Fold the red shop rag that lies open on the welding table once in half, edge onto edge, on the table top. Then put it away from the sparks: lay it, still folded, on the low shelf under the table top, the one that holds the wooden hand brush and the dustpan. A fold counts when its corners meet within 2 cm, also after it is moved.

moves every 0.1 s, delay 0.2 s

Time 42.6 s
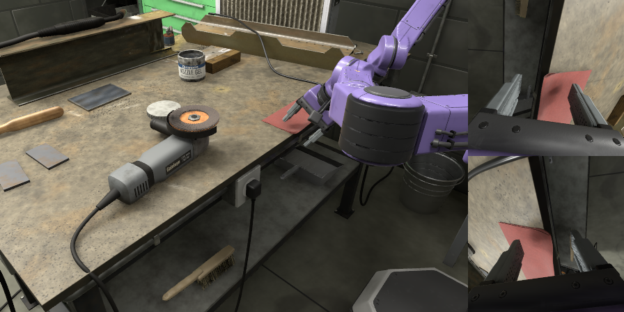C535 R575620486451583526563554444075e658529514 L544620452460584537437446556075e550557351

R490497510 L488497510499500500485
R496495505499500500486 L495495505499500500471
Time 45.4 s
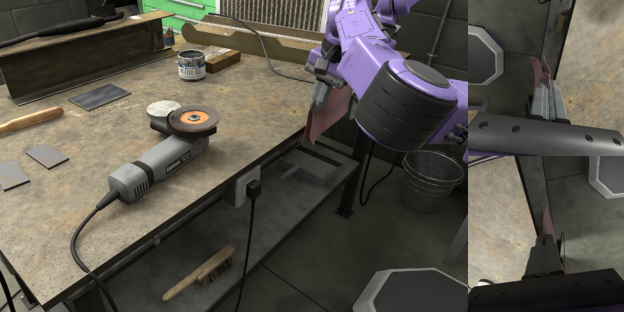C535 R583594470479598500574516435003e664522514 L552594435488599511426484566003e554547346

L505494490
hold
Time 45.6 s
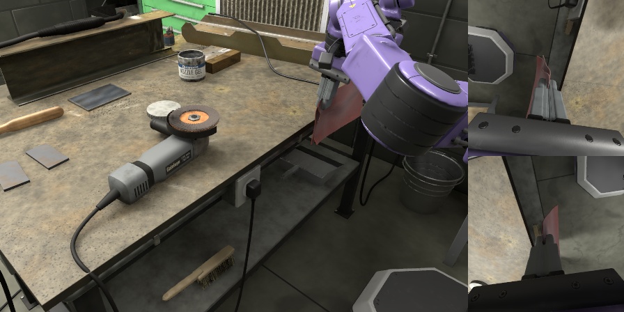C535 R585591465483599496574510434003e664521513 L554591431493600507426490566003e555547344

hold
hold
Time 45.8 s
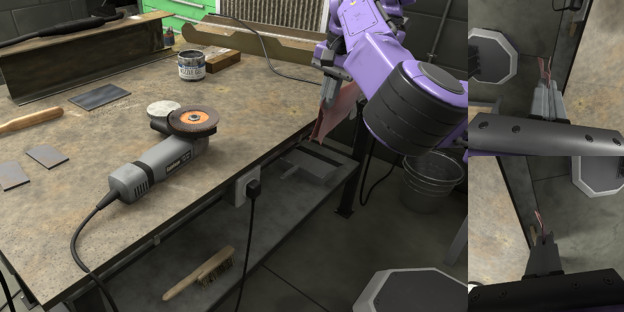C535 R586590465484599495575509434003e664521513 L554591431493600506426491567003e556547344

hold
hold
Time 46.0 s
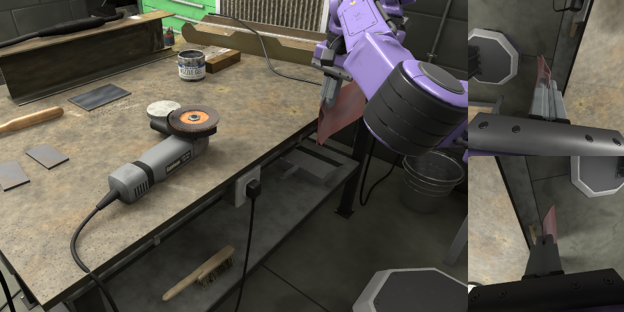C535 R586590465484599495575509434003e664521513 L554591431493600506426491566003e556547344

R500503501e500503499 L500503500e500503500
R500507501e500506499 L500506500e500506500
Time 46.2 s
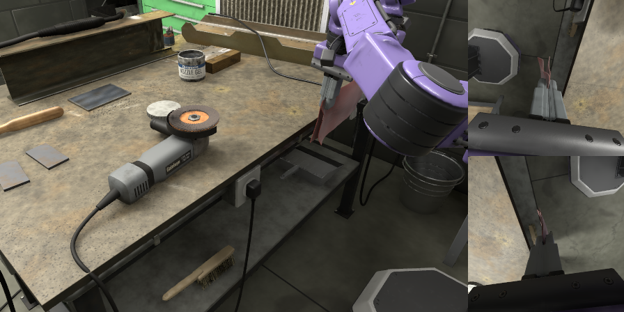C535 R586590465484599495575509434003e664521513 L554591430493600506426491566003e556547344

R500511500e500511499 L500511500e500511500
R500515500e499516500 L500515500e500515501
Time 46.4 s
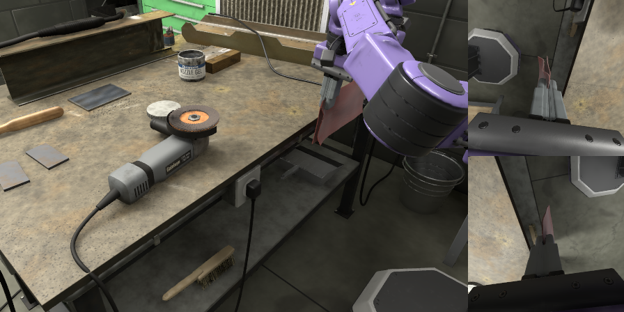C535 R586591465484599495575509434003e664522513 L554592430493600506426491566003e556548344

R500519500e499520500 L500519500e500520501
R500523500e499524500 L500523500e500523501
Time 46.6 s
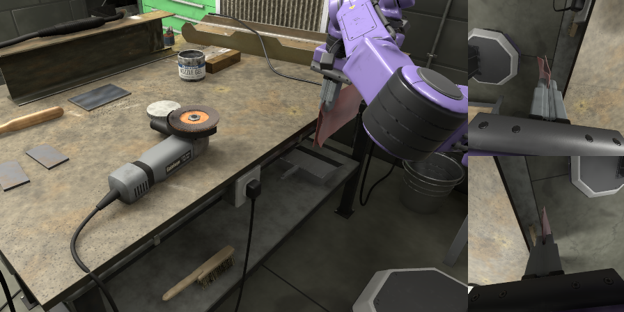C535 R586593465484599495575509434003e664524512 L554594430493600506426491566003e556550344

R500527500e499527500 L500527500e500526500
R501532500e499529500 L500532500e500529500
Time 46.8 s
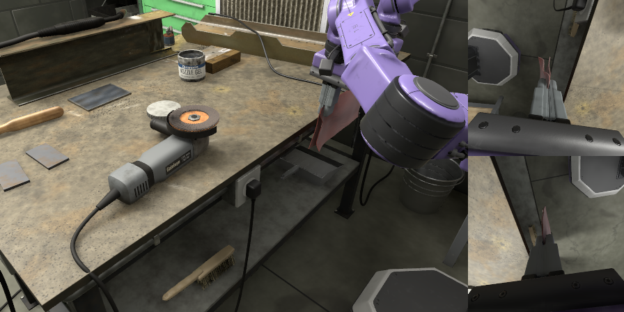C535 R586597465484599495575509434003e664528513 L554597430493600506426491566003e556553344

R501534500e499530500 L500534500e500530500
R501533500e499530500 L500533500e500531500
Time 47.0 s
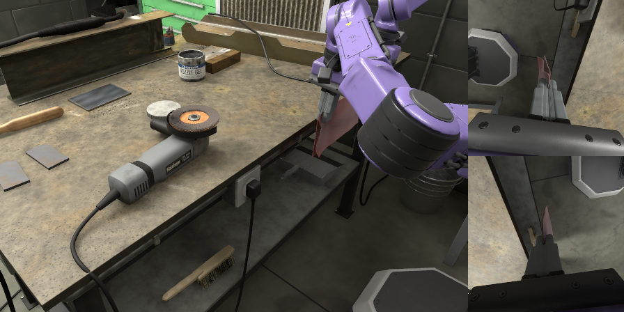C535 R586603465484599495575509434003e664532513 L554603431493600506426491566003e556558344

R500532500e499530500 L500532500e500530500
R500530500e499529500 L501529500e500529500
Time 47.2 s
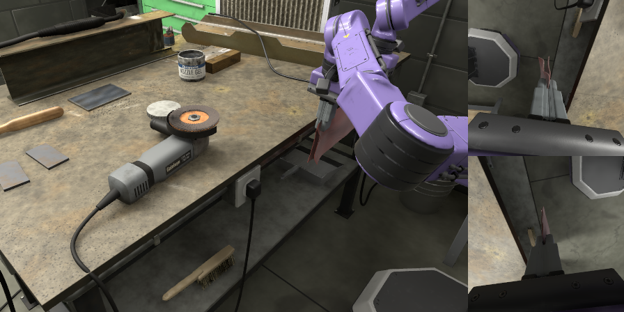C535 R586608465484599495575509434003e664537513 L554609431493600506426491566003e556562344

R500529500e499529500 L501528500e500528500
R500526500e500528500 L501527500e500528500
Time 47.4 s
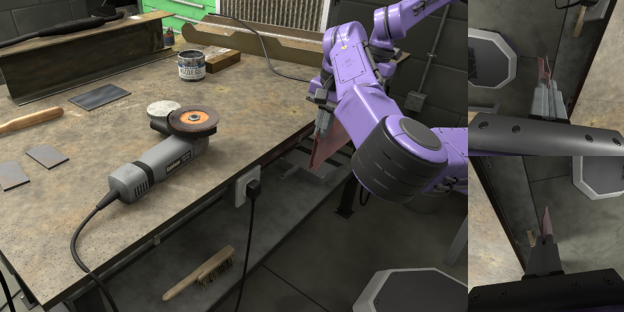C535 R586613465484599495575509434003e664542513 L554613431493600506426491566003e555567344

R500527500e500528500 L500527500e500528500
R500528500e500528500 L500528500e500528500
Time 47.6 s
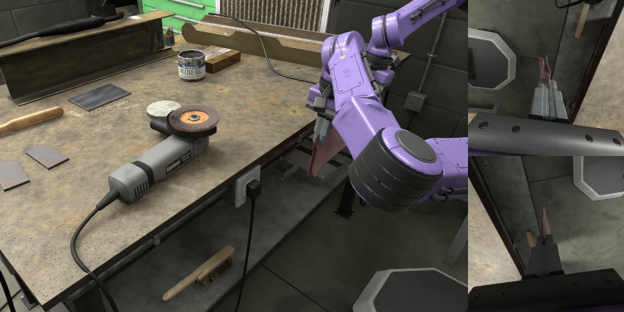C535 R586617465484599495575509434003e663546513 L554617431493600506426491566003e555572344

R501528500e500528500 L500528500e500528500
R501527500e500528500 L500527500e500528500
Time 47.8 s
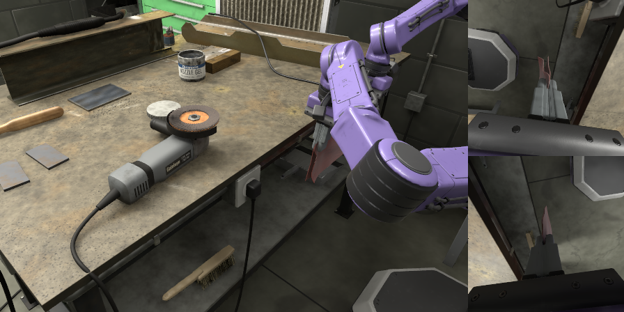C535 R586622465484599495575509434003e664551513 L554622431493600506426491566003e555576344

R500528500e500528500 L500528500e500528500
R500528500e499528499 L500528500e500528500
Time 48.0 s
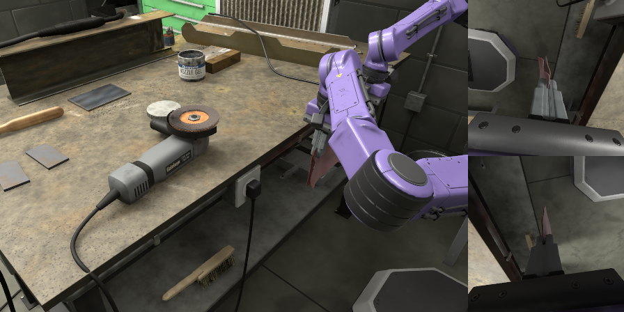C535 R586625465484599495575509434003e664555513 L554626431493600506426491566003e555581344

R500528500e499528499 L500528500e500528500
R500527500e500528500 L500527500e500528500
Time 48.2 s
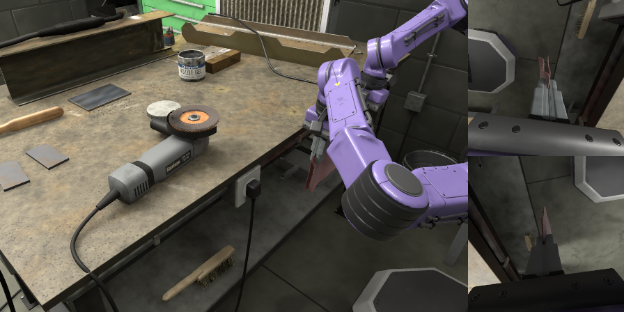C535 R586630465484599495575509434003e664560513 L554630431493600506426491566003e555585344

R500526500e500528500 L500527500e500528501
R500528500e499529500 L500528500e500528500
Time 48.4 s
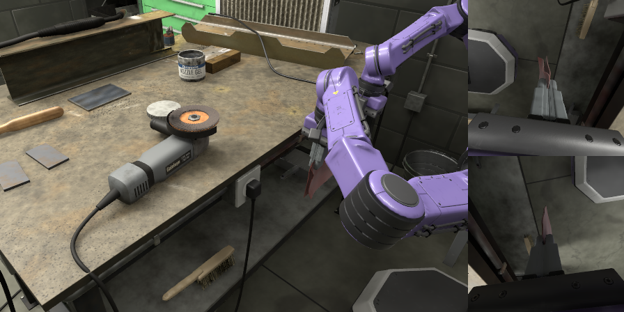C535 R586634465484599495575509434003e664564513 L554635431493600506426491566003e555589344

R500529500e500529500 L500528500e500528500
R501529500e500529500 L500528500e500528500
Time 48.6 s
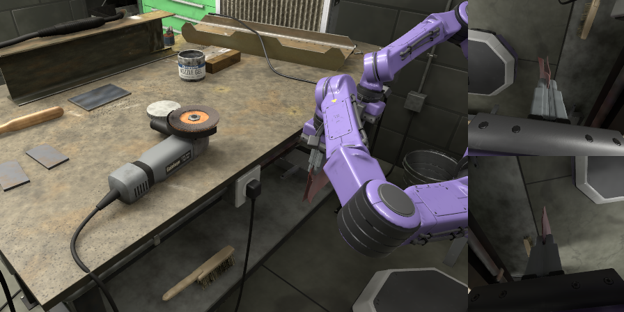C535 R586639465484599495575509434003e664568513 L554639431493600506426491566003e555594344

R501529500e500529500 L501529500e500529500
R501528500e500529500 L501529500e500529500
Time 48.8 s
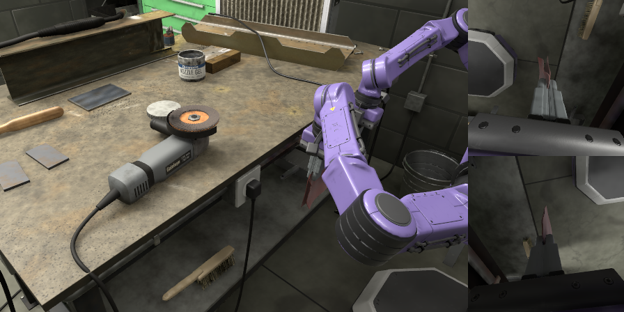C535 R586643465484599495575509434003e664573513 L554643431493600506426491566003e555598344

R500529500e499529500 L500530500e500529500
R500529500e499528499 L500529500e500528500
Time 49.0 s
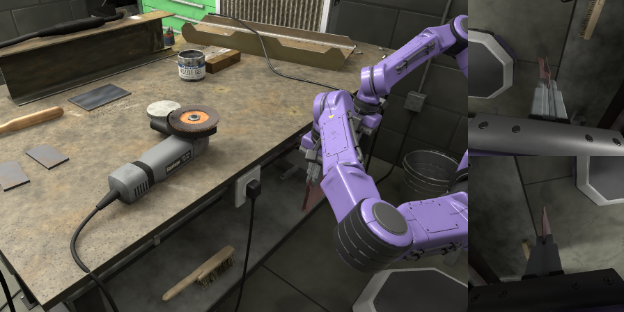C535 R586648465484599495575509434003e664578513 L554648431493600506426491566003e555603344

R500528500e499528499 L500527500e500528500
R500528500e500528499 L500528500e500528500
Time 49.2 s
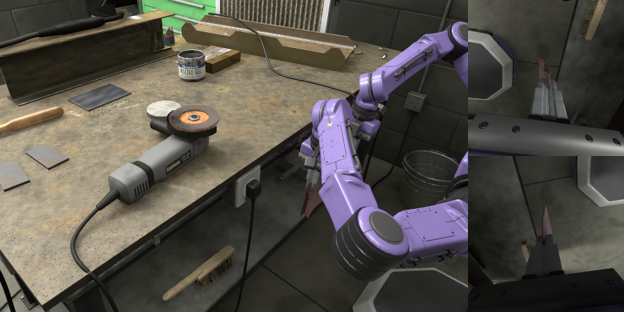C535 R586654465484599495575509434003e664582513 L554654431493600506426491566003e555608344

R500528500e500529500 L500528500e500529500
R500529500e499529500 L500529500e500529500
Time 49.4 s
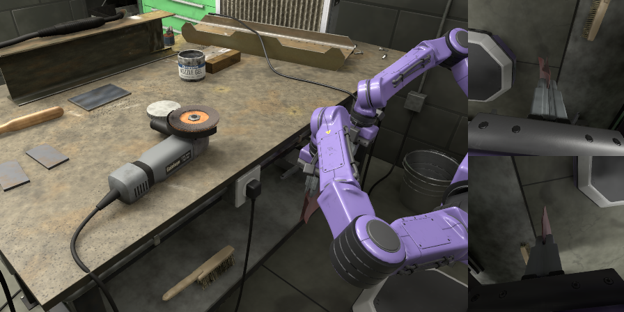C535 R586657465484599495575509434003e664587513 L554657431493600506426491566003e555612344

R500527500e500528500 L500527500e500528500
R500527500e500528500 L500527500e500528500
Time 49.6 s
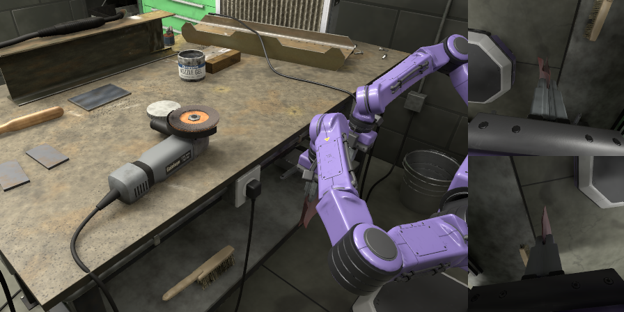C535 R586663465484599495575509434003e664591513 L554663431493600506426491566003e555617344

R501528500e500528500 L500528500e500528500
R500528500e500528500 L500527500e500528500
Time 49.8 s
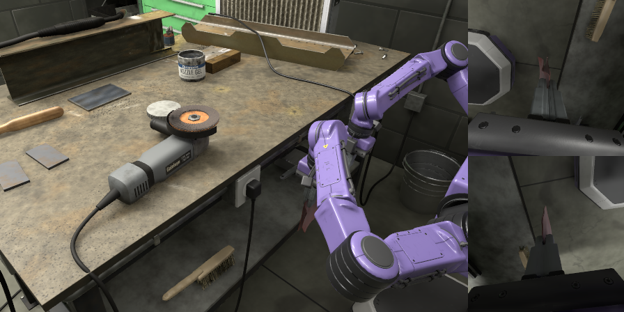C535 R586667465484599495575509434003e664596513 L554667431493600506426491566003e555621344

R500528500e500528500 L500528500e500528500
R500528500e499529500 L501528500e500528500
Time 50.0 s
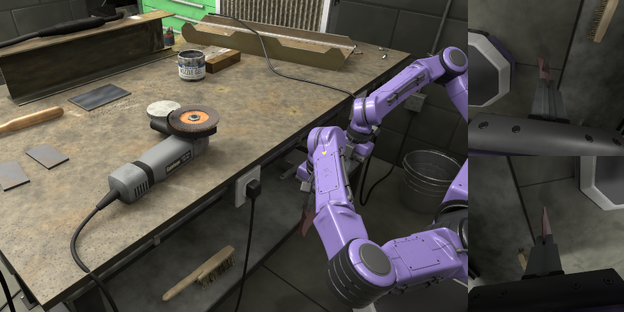C535 R586670465484599495575509434003e664600513 L554671431493600506426491566003e555626344

R500528500e499529500 L500529500e500528500
R500528500e500528500 L500528500e500528500
